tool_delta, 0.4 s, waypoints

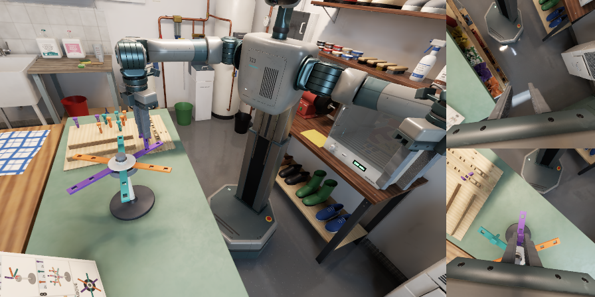R -240 420 607, 0 100 0, 81 0 -59, 17. L 446 323 339, 1 100 0, 100 -1 5, 44. Base. Camera 1595, 6 60 79, 100 -10 0

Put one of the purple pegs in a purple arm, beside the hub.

R500500510499500499492 L500500500500500500500 B500500500
